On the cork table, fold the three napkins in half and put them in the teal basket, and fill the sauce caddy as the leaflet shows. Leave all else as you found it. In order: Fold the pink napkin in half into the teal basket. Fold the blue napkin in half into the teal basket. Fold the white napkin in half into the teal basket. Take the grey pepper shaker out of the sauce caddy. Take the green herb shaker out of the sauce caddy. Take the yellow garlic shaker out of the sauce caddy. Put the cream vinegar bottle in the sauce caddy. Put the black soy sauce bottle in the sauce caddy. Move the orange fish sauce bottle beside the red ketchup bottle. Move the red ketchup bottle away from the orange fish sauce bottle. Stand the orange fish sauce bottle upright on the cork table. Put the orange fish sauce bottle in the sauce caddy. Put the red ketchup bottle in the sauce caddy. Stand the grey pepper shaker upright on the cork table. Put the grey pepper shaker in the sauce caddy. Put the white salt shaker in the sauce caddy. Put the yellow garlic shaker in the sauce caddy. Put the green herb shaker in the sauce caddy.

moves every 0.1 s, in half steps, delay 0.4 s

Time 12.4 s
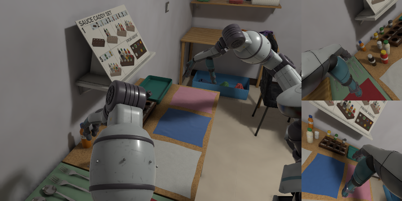C532 R566628504500600500417501556119t521486652i530630654m506630655e681626532 L464631391499600500582500443119t522514652i530370654m506370654e495635277

hold
B500499500
B499497501
B499493503
B498489504
B498485505
B498481506
B497478508
B496475509
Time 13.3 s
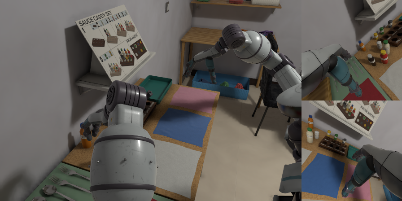C532 R567628505500600500417501556119t521486652i530630654m506630655e681626534 L466631391500600500582500443119t522514652i530370654m506370654e497635277

B496473510
B496470511
B496467512
B495465513
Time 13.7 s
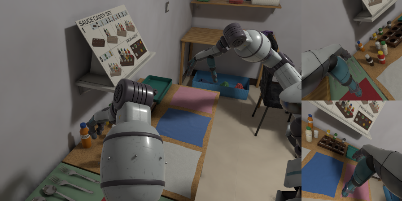C532 R569628510500600500416501554119t521486652i530630654m506630655e683626541 L471631394500600500583500445119t522514652i530370654m506370654e505635281

B495463513
B495461514
B495460514
B494459515
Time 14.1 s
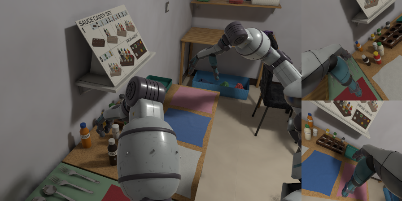C532 R573628517500600500414501551119t521486652i530630654m506630655e686626552 L479631397500600500585500448119t522514652i530370654m506370654e516635285

B494459514
B494458515
B495459515
B495459515
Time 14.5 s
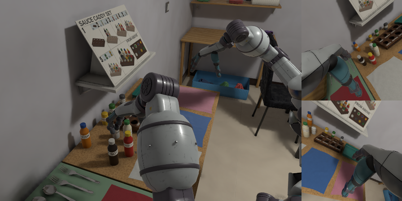C532 R577628524500600500412501548119t521486652i530630654m506630655e689626565 L487631402499600500587500451119t522514652i530370654m506370654e530635292

B495460514
B494461514
B494462513
B495464513
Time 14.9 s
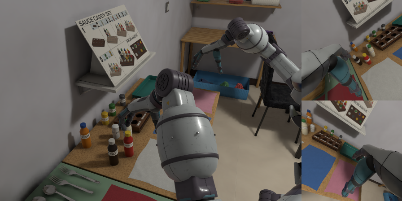C532 R582628534500600500410500545119t521486652i530630654m506630655e691626579 L497630407499600500589500455119t522514652i530370654m506370654e544635300

B496466512
B496469511
B496472510
B496475509
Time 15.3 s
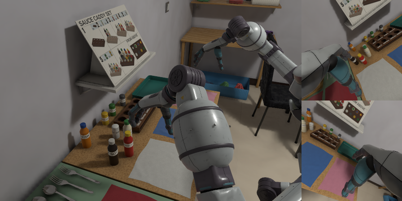C532 R586628544500600500409500541119t521486652i530630654m506630655e693626592 L507630414499600500591500458119t522514652i530370654m506370654e557635307

B497477508
B497480507
B498484506
B498488505
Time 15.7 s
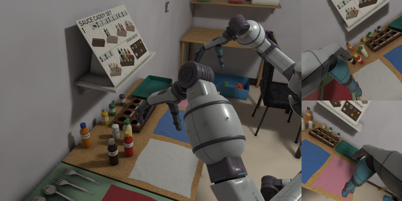C532 R589628550500600500407501538119t521486652i530630654m506630655e694626602 L513631418499600500592500461119t522514652i530370654m506370654e567635313

B499492503
B499495502
hold
hold
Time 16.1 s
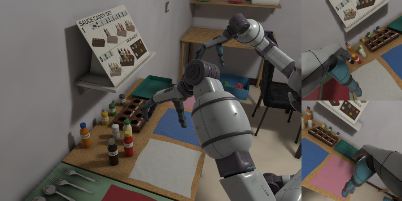C532 R590628555500600499407501536119t521486652i530630654m506630655e695626608 L517630421499600500593500463119t522514652i530370654m506370654e572635317

hold
R499502501t500503501i500497501m500497500 L503502508t500497501i500503501m500503500
R499506504t500506501i500494501m500493500 L508506518t500494501i500506501m500507500
R499514510t500509501i500491501m500490500 L516512539t500491501i500509501m500510500
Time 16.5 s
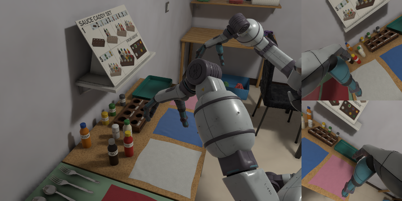C532 R590628555500600500407501536119t521486652i530630654m506630655e695626609 L517631421499600500593500463119t522514652i530370654m506370654e573635317

R498520514t500510501i500490500m500489500 L523518556t500490501i500510500m500511500
R495524517t500511500i500490500m500489500 L528522571t500490500i500510500m500511500
R495526520t500511500i500490500m500489500 L531524579t500489500i500510500m500511500e466502553
R495528520t500510500i500490500m500489500 L534526582t500490500i500510500m500511500e466500555
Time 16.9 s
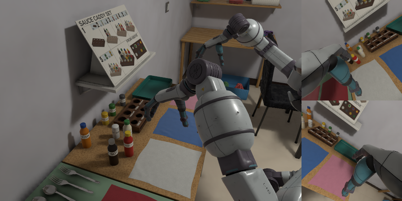C532 R590629555500600500407500536114t521491653i530624655m506626654e696626609 L518631424500600500593500463114t522509653i530375655m506375654e572636319

R495528520t500510500i500489500m500489500 L535526583t500490500i500511500m500511500e466502558
R495528517t500511500i500489500m500489500 L535524583t500489500i500511500m500511500e465506565
R497528519t500510500i500489500m500489500 L534526582t500490500i500511500m500511500e466506567
R495528520t500509500i500495500m500495500 L534526582t500491500i500505500m500505500e469502567
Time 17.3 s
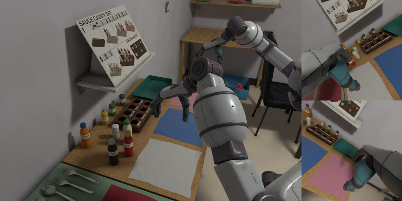C532 R589634559501600500407501536087t522504653i530612655m506612654e699629609 L524636438500600500593500463087t522496653i530388655m506388654e565636330

R495526520t500502500i500495500m500495500 L535526583t500498500i500505500m500505500
R495526520t500502500 L535524583t500498500i500503500
R495528520t500503500 L534526582t500497500
R495528520t500506499i500496499m500498499 L532526583t500498500i500502500e477500576
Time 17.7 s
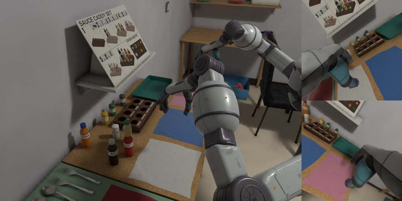C532 R588640563501600500407501536059t522518653i530597655m506597655e702631609 L532642457500600500593500463060t522483653i530403655m506403655e558637343

R495528517t500501500i500499500m500499500 L534526585t500491499i500506499m500503499e482474565
R495528517t500501500i500499500 L535526583t500498500i500501500m500501500e485468564
R497528519t500499500i500501500 L535524580i500499500
R495526520 L535526580
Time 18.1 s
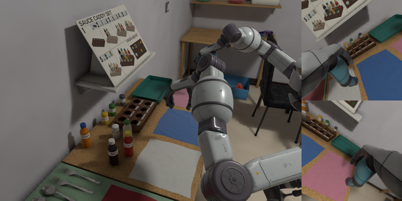C532 R587646567501600500407501536053t522521653i530594655m506595654e705633610 L539647474500600500593500463054t522480654i530405655m506405654e552638359

R495528520 L534526582m500499500
R494528519 L534526585e492484577
R495528517501500501500 L534526582e496464572
R497526519 L534522582e498472571
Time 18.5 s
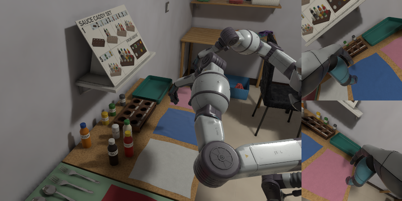C532 R586651571501600500407501536052t522522653i530594654m506594654e708635610 L546652491500600500593500463050t522477653i530406655m506406654e549635374

R497528519 L535524580e501494582
R495528520 L532524583e503508583
R495528520 L534526582e505508580
R495530520 L534532579e508510580
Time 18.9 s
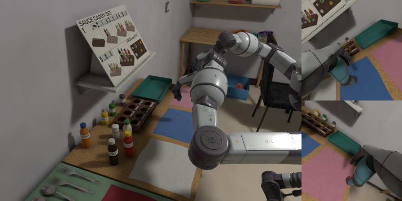C532 R585657575500600500407500536052t522522653i530594654m506594654e710637610 L553658508500600499593500463051t522478653i530406655m506406654e548631390

R495534517 L530534574e511512575
R496552510 L524550560e510526560
R495566506 L519564544e508534539
R496574502 L511572529e505538524
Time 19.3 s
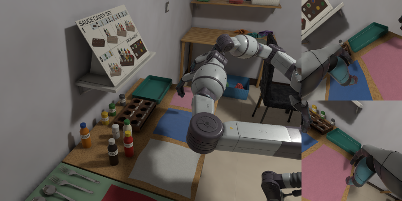C532 R584662579500600500407500536052t522522653i530594654m506594654e712638610 L559662523500600499593500463051t522478653i530406655m506406654e549632407

R496566502 L507566519e504534514
R497548500 L506550511e502528507
R499530501 L505532507e502518504
R500512500 L503514503
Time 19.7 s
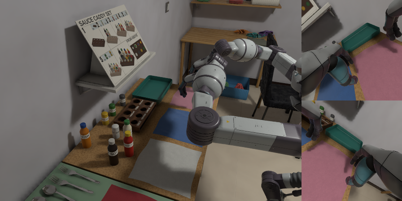C532 R583673581500600500407500536052t522522653i530594654m506594654e714640609 L564673535500600499593500463051t522478653i530406655m506406654e551638417

hold
hold
hold
R499502501
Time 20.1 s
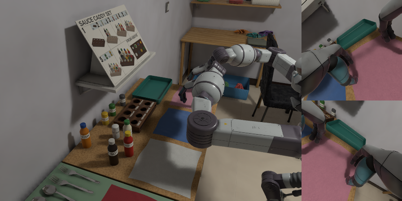C532 R583682581500600500407500536052t522522653i530594654m506594654e715642609 L564682537500600500593500463051t522478653i530406655m506406654e551642418

R499508501 L500508500
R500516500 L500516500
R500520500 L500520500
R500518500 L500516500
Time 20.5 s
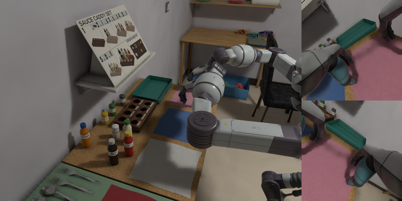C532 R583683581500600500407500536052t522522653i530594654m506594654e715642609 L565683537500600500593500463051t522478653i530406655m506406654e551642418

R500512500 L500512500
R501508499 L500508500
R500506500 L500506500
R500506500 L500506500
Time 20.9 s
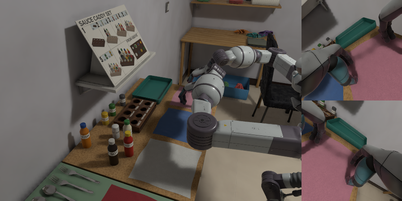C532 R583686581500600500407500536052t522522653i530594654m506594654e715642609 L564686537500600500593500463051t522478653i530406655m506406654e551644418

R500506500 L500506500
R500506500 L500506500
R500506500 L501506501
R500506500 L500506500
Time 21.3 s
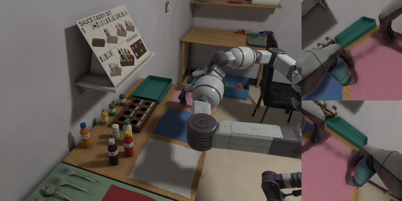C532 R583687581500600500407500536052t522522653i530594654m506594654e716643609 L564687537500600500593500463051t522478653i530406655m506406654e551645418

R500506500 L500506500t500501500
R499506501
R499508501
hold
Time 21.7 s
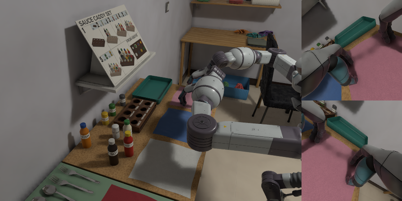C532 R583689581500600500407500536052t522522653i530594654m506594654e716643609 L565688537499600500593501463051t522477653i530406655m506406654e551645418

Lt499502500
R499506501m500501500 Li501500500
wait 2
Ri500501500
Rt499500501i500501501
Lt499502500
hold
Rt500502500i500498500m500498500 Lt499499500i500502500m500502500
Rt500506499i500494499m500495500 Lt499496500i500505500m500505500
Ri500493499 L501508501t500495500
Rm500495500 Li500505500m500505500
Ri500495500m500495500 Lt500495500i500501500m500505500
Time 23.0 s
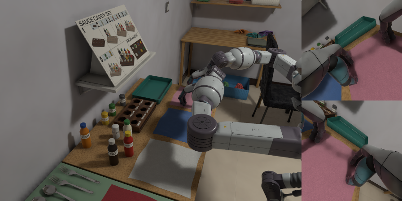C532 R583688581500600500407500536052t521522654i530594655m506595654e715643609 L564688537499600500593501463052t522478653i530406655m506406654e551645418

Rt500505500i500496500m500495500 L499508501t500495500
Ri500496500m500495500 Lt500494500m500505500
R499508501t500505500i500495500m500495500 L499506501m500505500
Rt500506500i500496500m500495500 Lt500493499
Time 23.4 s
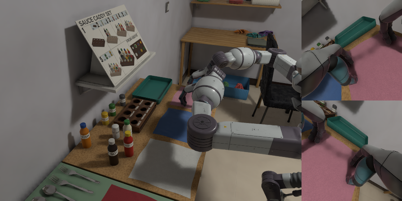C532 R583689581500600500407500536043t521524653i530587654m506588654e715643609 L565688537499600500593501463046t521476654i530407655m506412654e551645418

Rt500506500i500496500m500495500 Lt500493499m500505500
Rt500507500i500495500m500495500 L497508503t500493499m500505500
Rt500508499m500495500 L499508501
R499508501t500509499i500496500m500495500 Lt500496500m500505500
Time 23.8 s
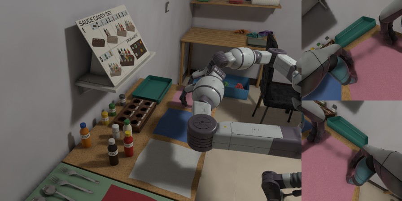C532 R583689581500600500407500536035t521526654i530582654m506582654e715643609 L565688537500600500593500463041t521474654i530406655m506418654e551645418

Rt500510499i500495500m500495500 Lm500505500
Ri500495500m500495500 Lt500496500m500505500
Rt500510499i500495500m500495500 Lt500495500m500505500
Rt500510499i500495500m500495500 Lt500494500m500505500
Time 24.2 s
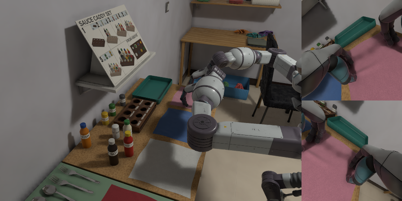C532 R583688581501600500407501536029t521527654i530577655m506576654e715643609 L565688537499600500593501463034t521469653i530406655m506423654e551646418

Rt500510499i500495500m500495500 Lm500505500
Rt501510499i500495500m500495500 L496508502500498500500t500493499m500505500
R496508504t501511499i500494500m500495500 Lt500492499m500505500
Rt501511499i500494500m500495500 L496508502500500500500m500505500
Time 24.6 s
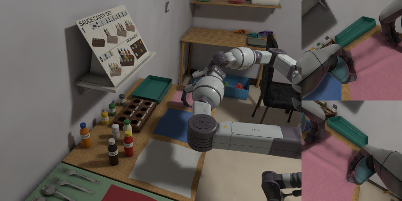C532 R583688580501600500407501536019t521530654i530571655m506569655e716643609 L565688537500600500593500463029t521467654i530407655m506430654e551646418

Rt500511499i500494499m500495500 Lt501492499m500505500
R496508502t500511499 Lt501492499
Rt500512498 L496508502t500493500
Rt500512499
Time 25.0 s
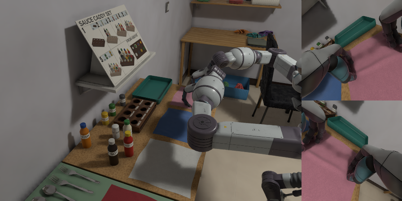C532 R583688581501600500407501536009t521535654i530565655m506563655e716643609 L565688537500600500593500464023t521465654i530407655m506436655e551646418

Rt501512499 Lt500492499
Rt501511499 Lt500489499
Rt501513498
Rt501512497i500499500m500499499 Lt500489499
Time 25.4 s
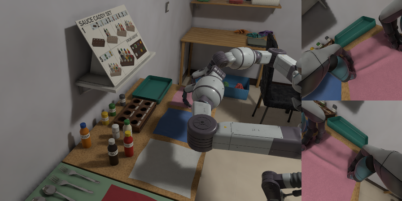C532 R583688581500600500407500536000t521541654i529560654m506560655e715643609 L565687537501600500593500463018t521462655i530407655m506439655e551646418

Rt502522493i500491497m500496498 Lt501487498
Rt503531488i499484493m501492496 L493508502t501486498
Rt504532486i499481491m501492495 Lt501485496i500504499m500502499
Lt502479492i500511498m500505497
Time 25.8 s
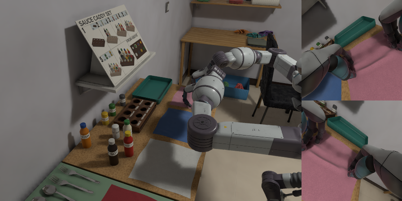C532 R583688581500600500407500536000t521546655i530562654m506560655e716643609 L565687537501600500593499463016t521459655i530407655m506439655e551646418

Lt503472488i499517496m500509495
Lt503473488i499516496m501509495
L499504501t501484493i500510498
L499506501
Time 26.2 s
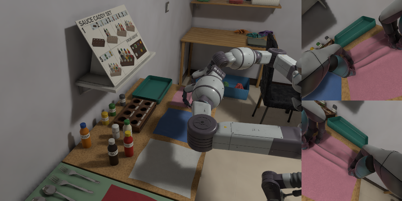C532 R583688580500600500407500536000t520550654i528561654m507557653e715643609 L565687537501600500593499463005t522450654i530410654m506439654e551646418

Lt501486493
L499508501i500510497
hold
R497508503
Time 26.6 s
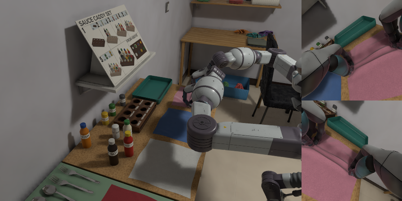C532 R583688580500600500407500536000t520550654i528561654m507558653e715643609 L565688537500600500593500463000t524435649i530418653m507446651e551646418

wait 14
R499510504
hold
hold
R497506503
R497504503 L499504501
R497498503 L499498501
R499492504 L500492503
R500484503 L500484503
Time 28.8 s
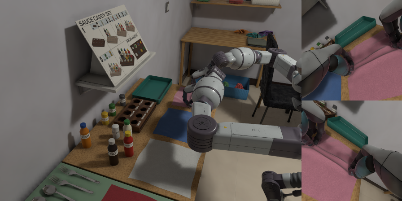C532 R583688580500600500407500536000t520550653i528561654m507558653e716643609 L565688537500600501593501464000t524435649i530418653m507446651e551646418

R500480500 L500480500
R500478500 L501478499
R500480500 L500480500
R499480501t502502500i502503500m499506501 L500480500499500499500
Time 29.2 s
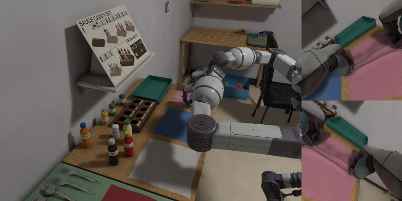C532 R583687581500600500407500536000t520550653i528561654m507558653e716643609 L565687537500600500593500463000t524434649i530418653m507446651e551645418

R499480501 L500480500
R499482501t502503499i501501500 L500482500
R500484500t502511496i500493497m500499499 L499484501
R500490500t502510497i500493498 L497488500
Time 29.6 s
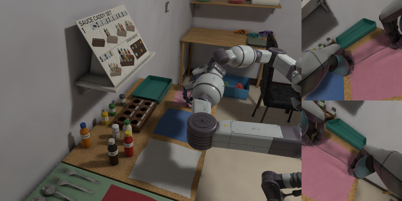C532 R583683581500600500407500536000t520550653i528562654m507559653e715642609 L565682537500600500593500463000t524434649i530418653m507446651e551643419

R500494500t501506498i500496498m500499500 L500492500
Rt501502499i500498499m500501500
R500498500i500499500m500501501 L500500500
hold
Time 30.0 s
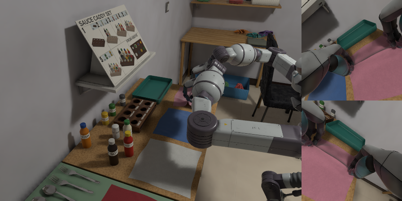C532 R582679581500600500407500536000t520552653i530564655m506563653e715642609 L565679537501600500593499463000t524434649i530418653m507446651e551642419

Rt501503499i500498499
Rm500499500
hold
Rt501502500i500499500m500501500
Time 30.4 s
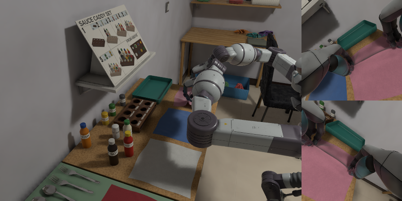C532 R582679581500600500407500536000t520551653i530565655m506564654e715642609 L565679537501600500593499463000t524434649i530418653m507446651e551642419

Rt500489501i500512502m500513501
Rt501473502i500530502m500528503
Rt500459500i500532500m500538500
Rt501469499i499529498m500528499
Rt500482499m500517498
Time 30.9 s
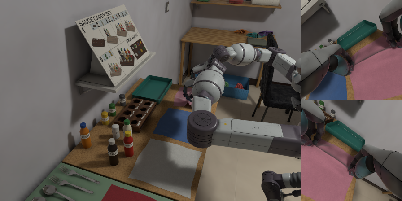C532 R582679581500600500407500536000t520550653i531567655m506566655e715642609 L565679537501600500593499463000t524434649i530418653m507446651e551642419

Rm500506499
hold
hold
hold
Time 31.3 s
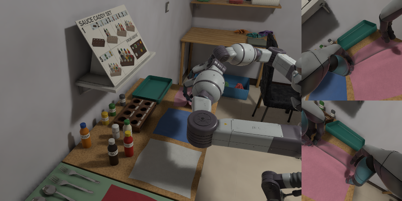C532 R582679581500600500407500536067t521513654i530601655m506602655e715642609 L565679537501600500593499463000t524434649i530418653m507446651e551642419

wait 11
R500502500
R500504500
R500506500
R500508500
R500510500
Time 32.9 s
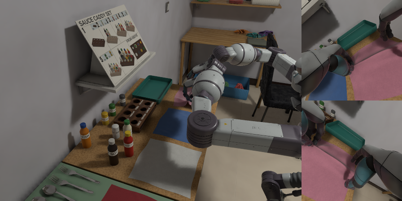C532 R582679581500600500407500536075t521510654i530606654m506605654e715642609 L565679537501600500593499463000t524434649i530418653m507446651e551642419

R500512500
R499512501
R499514501
R497516500
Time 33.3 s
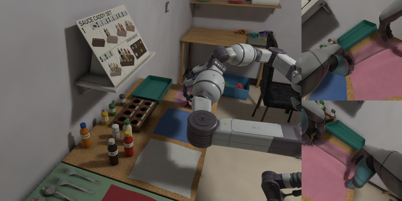C532 R582681581500600500407500536075t521510654i530606654m506605654e715642609 L565679537501600500593499463000t524434649i530418653m507446651e551642419

R499516499
R500514500
R500512500
R500512500
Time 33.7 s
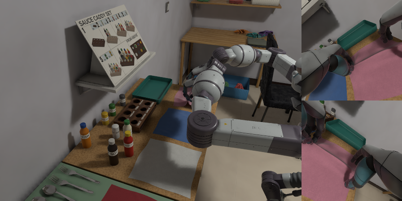C532 R582683581500600500407500536075t521510654i530606654m506605654e715643609 L565679537501600500593499463000t524434649i530418653m507446651e551642419

R499510501
hold
R500500500
hold
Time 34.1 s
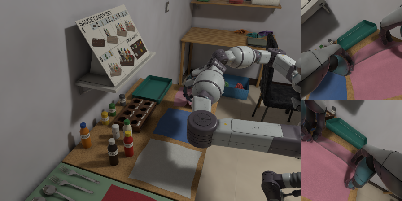C532 R582686581500600500407500536075t521510654i530606654m506605654e715643609 L565679537501600500593499463000t524434649i530418653m507446651e551642419

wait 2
R500504500
R500506500
R500508500
R500508500
